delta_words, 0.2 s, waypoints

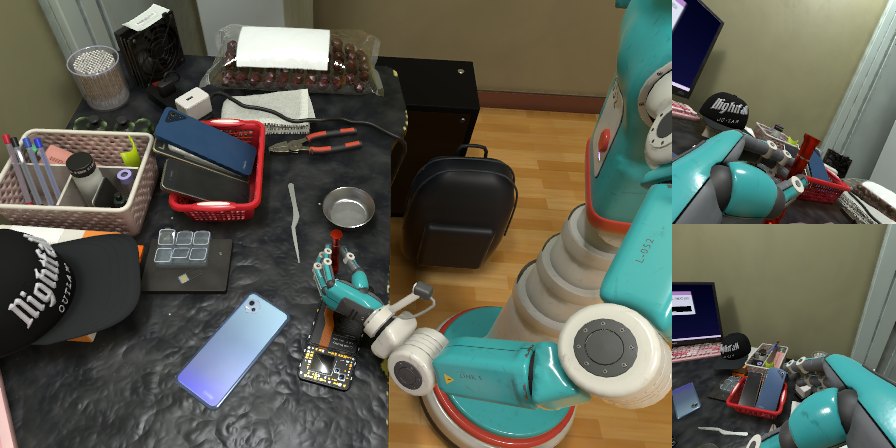R 65 288 686, -17 61 -77, -98 -5 17, 63, tips 10 -8 81, 14 69 82, 3 70 83, -8 70 80, -19 69 68. L 12 530 356, -17 0 99, 95 26 16, 6, tips 12 -25 81, 13 -42 84, 2 -40 83, -9 -39 81, -14 -26 40. Camera 632, 2 80 60, 100 -2 0

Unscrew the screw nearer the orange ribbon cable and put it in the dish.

R right 0 tipaway 0 L away 1 tipaway 0 close 6t499486494i500511497m500505498r500501500l501500500
